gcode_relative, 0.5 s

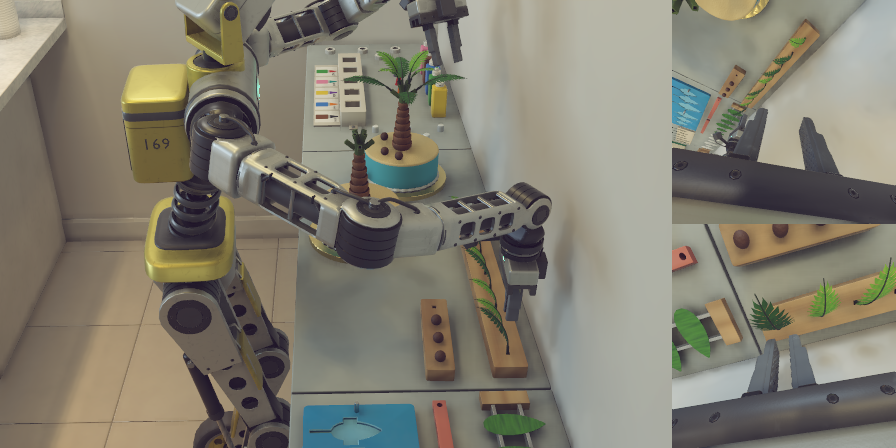R 524 -320 120, -1 0 -100, 14 99 0, 13. L 493 152 394, 16 -45 -88, 94 34 0, 37. Base. Camera 135 -1393 1001, 7 84 -54, 100 -9 -1

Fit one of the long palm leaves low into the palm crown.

T1 G91 G1 X3.3 Y-6.3 Z-8.5 A-0.5 B-0.1 C2.4 S13.5
